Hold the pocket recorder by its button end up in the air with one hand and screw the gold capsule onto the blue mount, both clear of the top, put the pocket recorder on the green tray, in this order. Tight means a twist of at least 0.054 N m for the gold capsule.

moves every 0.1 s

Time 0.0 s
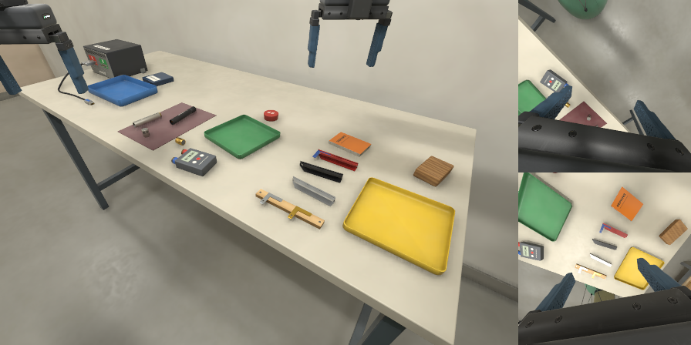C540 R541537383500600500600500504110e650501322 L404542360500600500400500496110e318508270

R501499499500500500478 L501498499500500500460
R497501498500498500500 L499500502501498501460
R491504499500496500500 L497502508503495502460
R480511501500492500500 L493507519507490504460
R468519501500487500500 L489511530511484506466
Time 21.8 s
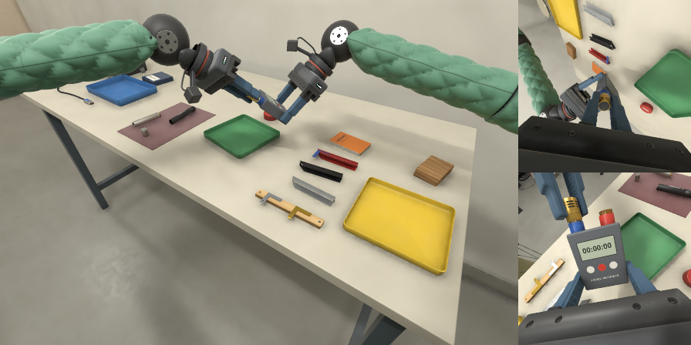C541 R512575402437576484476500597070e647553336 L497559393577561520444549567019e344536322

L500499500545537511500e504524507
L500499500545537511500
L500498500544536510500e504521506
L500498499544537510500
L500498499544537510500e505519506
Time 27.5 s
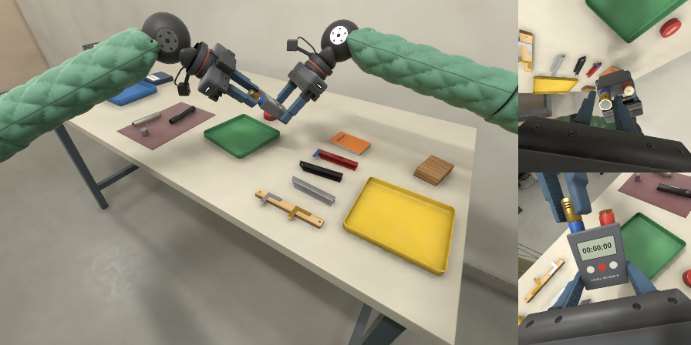C541 R512575402437576484476500597070e646553337 L497559393577561518504467594031e350568328

L499498499457465490500e499494500
R500498499 L499498499457465490500
L500498498456464490500
L500499498456464490500
L500498499456464490500e501494502
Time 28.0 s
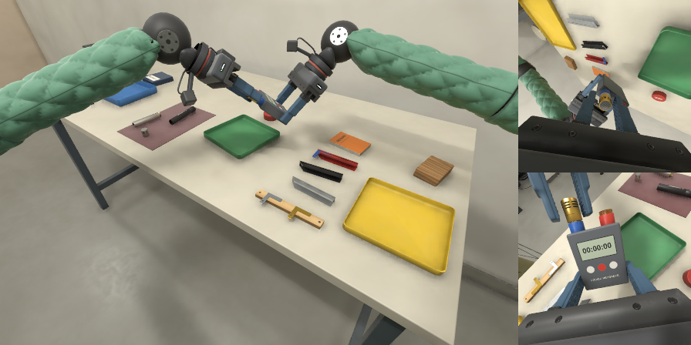C541 R512575402437576484476500597070e646553336 L497559393576562519447542573031e349564328

L500498499455464489500
L500498499456464489500e502493502
L500498499456464489500
L500498499456464490500
L500499499456464490500e502493502
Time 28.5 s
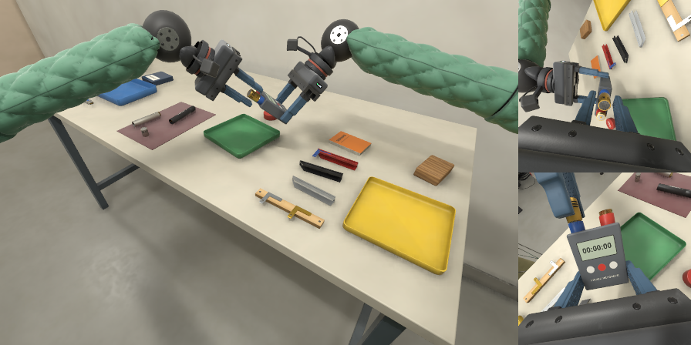C541 R512574402437576484476500597070e646553337 L497559393576563519440578481031e348559327

L499498499455463489500
L499498499455463489500e498492499
L499499499456464489500
L500498499456464489500
L500499499457465490500
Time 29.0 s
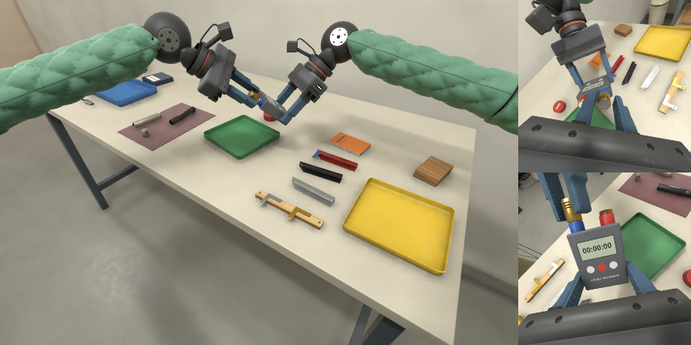C540 R512575402437576484476500597070e646554336 L497560393576562518492536407031e347554327

L500498499470475493500
L500498499484486497500e502495502
L500499498493493498500
L500498499494495498500
L499499499494495499500
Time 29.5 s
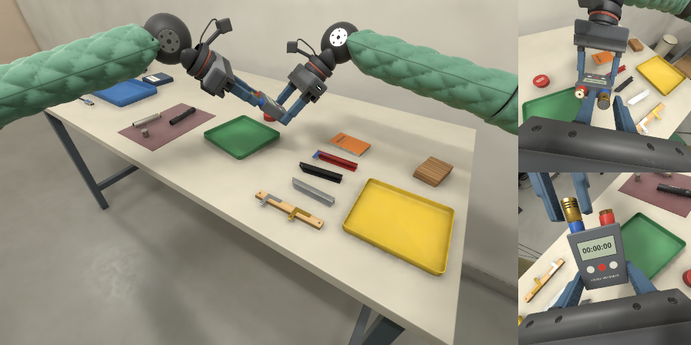C540 R512576402437576484476500597070e646554336 L497560393576562519520505402031e346552326

L500498499494495499500
L501498498494495499500
Re496502503 L502499498494496498500e500478499
L501499498494495498500e498454495
Re495506504 L500497498494495499500e498442492
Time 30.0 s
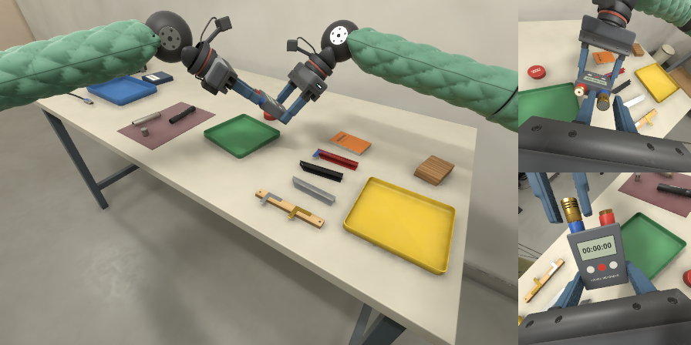C541 R512575402437576484476500597070e647552336 L497559393576562518529493404031e345541324

L500497498494495499500e503439492
L498499500494495499500e506444492
L498498500494494499500e508456494
L498498500494495499500e509467497
L499499499496497499500
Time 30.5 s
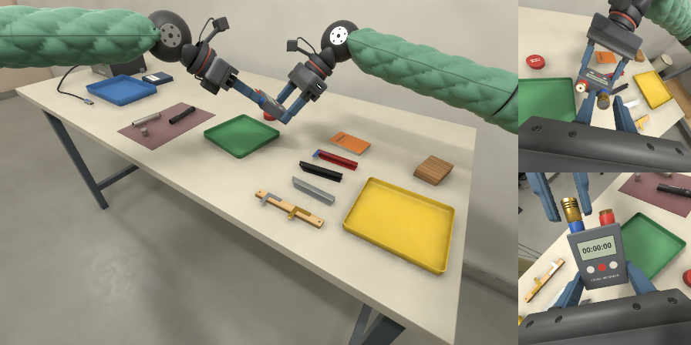C540 R512575402437576484476500597070e646553337 L497559393576563518537482409031e346514319

hold
hold
hold
L500498499501500500496
hold
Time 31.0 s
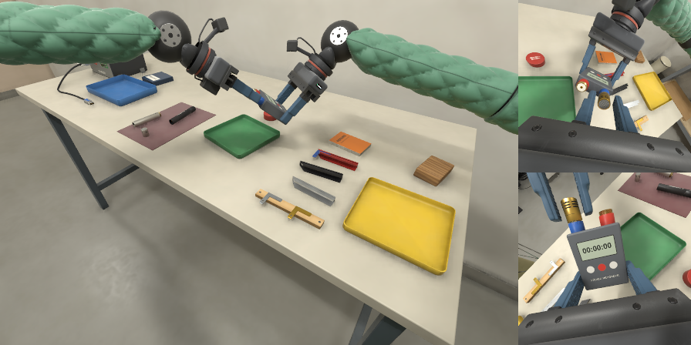C541 R512575402437576484476500597070e646553337 L497559393576562519538481409027e347512319

hold
L500499498500500500496
hold
L500499499500500500496
hold
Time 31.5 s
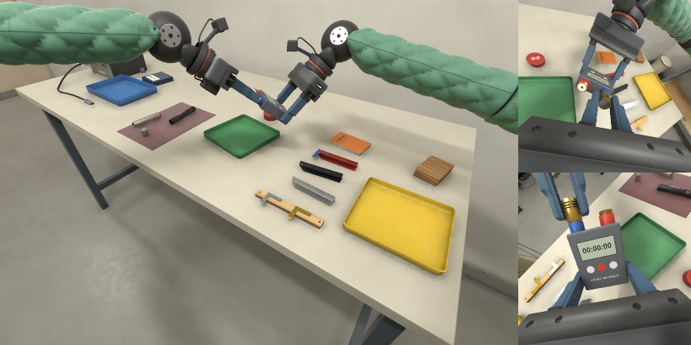C541 R512575402437576484476500597070e646553337 L497559393576562519538481409020e347512319

L500498499500500500496
hold
L500498498500500500496
L500499498504503501500
L500499499520516505500
L500499499536530509500e500527510
L499499499546538511500
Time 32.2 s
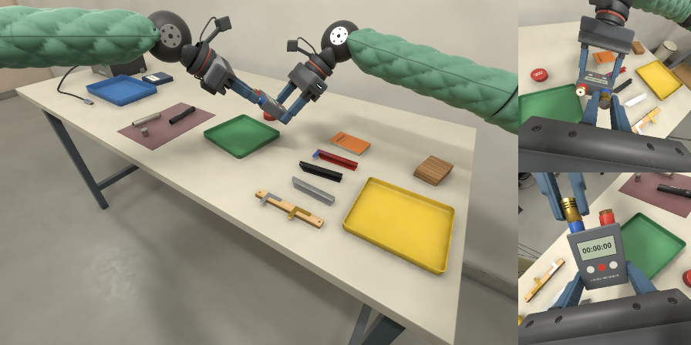C540 R512575402437576484476500597070e646553337 L497559393576563519525499403019e346517320

L500498499547539511500e499530509
L500499499547539511500
L500498498546538511500
L500499498546538511500e501529508
L500499498546538511500
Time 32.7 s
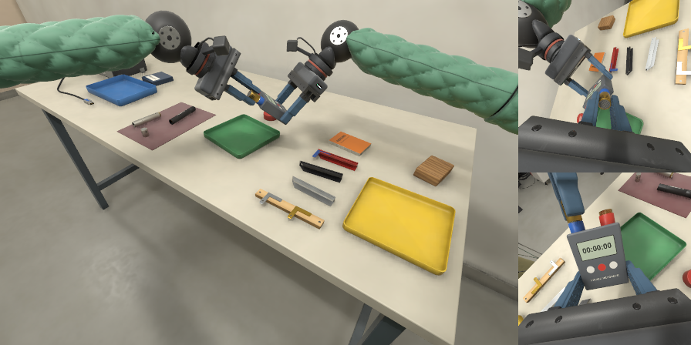C541 R512575402437576484475500597070e646553337 L497559393576563519453572449019e345530322

L500499499546538511500e503522507
L500499499544537511500
L500498499544537511500
L500499498544537511500e503521506
L500499499545537511500
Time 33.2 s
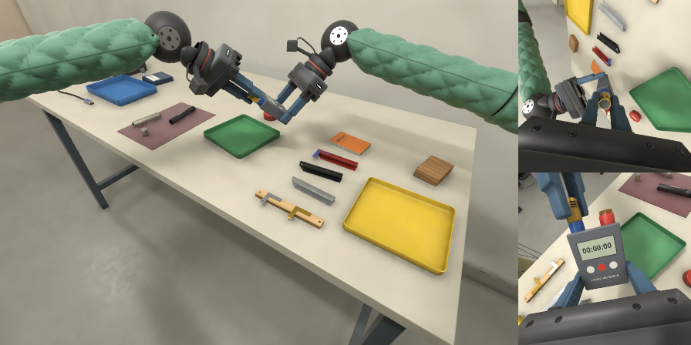C541 R512575402437576484476500597070e646553336 L497559393576562519437562547019e345539324

L500499499545537511500
L500499499544537510500e503520505
L500499499544536510500
L500498499545536511500
L500499498545536511500e505516505
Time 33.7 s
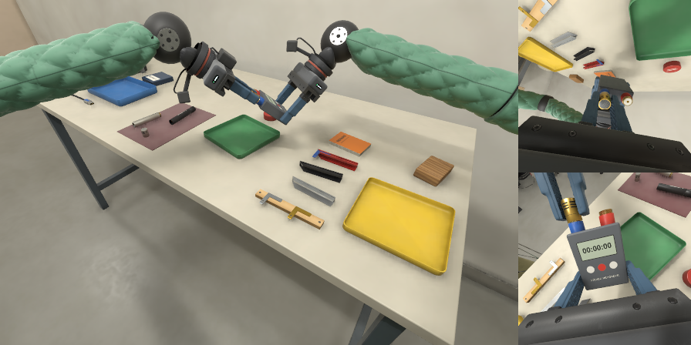C541 R512575402437576484476500597070e646553337 L497559393576562519484490598019e345548325

L500499499544536511500
L500499499544536511500
L500498499545537511500e504516504
L500498499545537511500
L500498499545537511500
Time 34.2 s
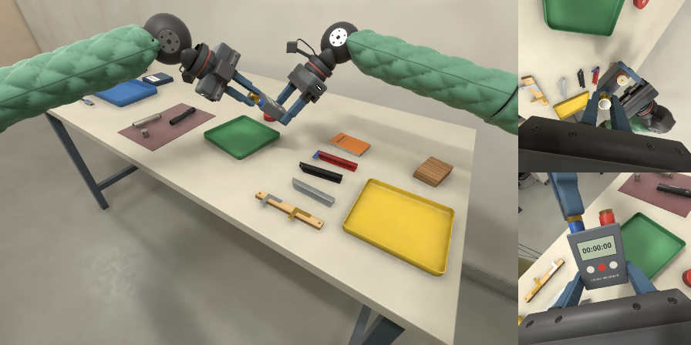C541 R512576402437576484476500597070e646554336 L497560393576563519546428552019e346554326

L500500499544537510500e505514504
L500499499544536510500
L500498499544536511500
L500498499545536511500
L500499499544536511500e504512503
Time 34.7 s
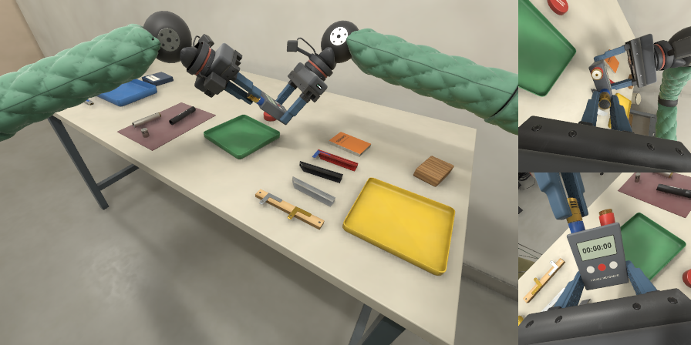C541 R512575402437576484476500597070e646554336 L497559393576563519563437455019e348559327

L500499499540533509500
L500498499525521506500
hold
hold
hold
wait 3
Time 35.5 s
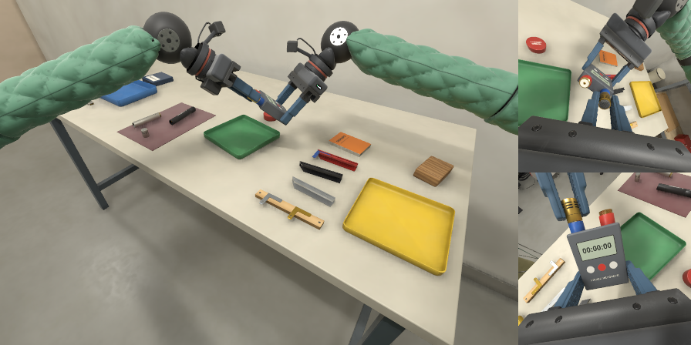C541 R512575402437576484476500597070e646554336 L497559393576563519548466419019e348561328

L500498499
hold
hold
L500498499501500500511
hold
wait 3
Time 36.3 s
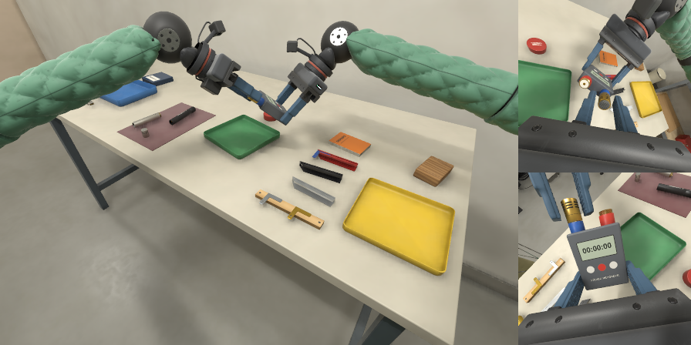C541 R512575402437576484476500597070e646554336 L497559393576563519548467419030e348561328

L499499498489491497500
L499499499472477493500e501497501
L499498499460468490500
L500498499456464489500e499492500
L500499499455463489500
